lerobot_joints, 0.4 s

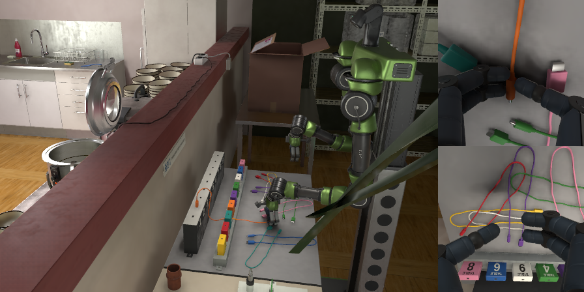R joints -7 -26 141 -41 -107 -107, 288 -260 188, 0 3 -100, -17 98 2, 25, tips 0 -22 130, 12 20 130, -12 20 130. L joints -16 -14 100 32 -63 121, 381 81 -1, 0 3 -100, 40 -92 -2, 7, tips 0 13 128, 12 -10 131, -12 -12 131. Torso joints 717. Base. Camera 360 1747 1097, 15 -91 -39, -99 -17 1
{"right_j1.pos": -7.5, "right_j2.pos": -26.0, "right_j3.pos": 140.5, "right_j4.pos": -40.7, "right_j5.pos": -107.0, "right_j6.pos": -107.4, "right_grip.pos": 20, "right_thumb_x.pos": 0.0, "right_thumb_y.pos": -21.7, "right_thumb_z.pos": 129.7, "right_index_x.pos": 11.5, "right_index_y.pos": 20.2, "right_index_z.pos": 130.5, "right_middle_x.pos": -11.5, "right_middle_y.pos": 20.2, "right_middle_z.pos": 130.5, "left_j1.pos": -16.4, "left_j2.pos": -14.0, "left_j3.pos": 100.0, "left_j4.pos": 32.3, "left_j5.pos": -62.6, "left_j6.pos": 120.7, "left_grip.pos": 5, "left_thumb_x.pos": 0.0, "left_thumb_y.pos": 12.7, "left_thumb_z.pos": 127.9, "left_index_x.pos": 11.5, "left_index_y.pos": -9.7, "left_index_z.pos": 130.7, "left_middle_x.pos": -11.5, "left_middle_y.pos": -12.1, "left_middle_z.pos": 130.6, "t1.pos": 716.6, "forward.pos": 0.0, "left.pos": 0.0, "turn_left.pos": 0.0}

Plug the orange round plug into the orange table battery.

{"right_j1.pos": -7.5, "right_j2.pos": -25.9, "right_j3.pos": 140.5, "right_j4.pos": -40.8, "right_j5.pos": -107.1, "right_j6.pos": -107.5, "right_grip.pos": 20, "right_thumb_x.pos": 0.0, "right_thumb_y.pos": -22.0, "right_thumb_z.pos": 129.8, "right_index_x.pos": 11.5, "right_index_y.pos": 20.7, "right_index_z.pos": 130.6, "right_middle_x.pos": -11.5, "right_middle_y.pos": 20.7, "right_middle_z.pos": 130.6, "left_j1.pos": -16.3, "left_j2.pos": -14.0, "left_j3.pos": 99.1, "left_j4.pos": 32.5, "left_j5.pos": -62.3, "left_j6.pos": 120.2, "left_grip.pos": 0, "left_thumb_x.pos": 0.0, "left_thumb_y.pos": -0.8, "left_thumb_z.pos": 119.5, "left_index_x.pos": 11.5, "left_index_y.pos": 0.3, "left_index_z.pos": 123.9, "left_middle_x.pos": -11.5, "left_middle_y.pos": 0.6, "left_middle_z.pos": 123.4, "t1.pos": 716.2, "forward.pos": 0.0, "left.pos": 0.0, "turn_left.pos": 0.0}
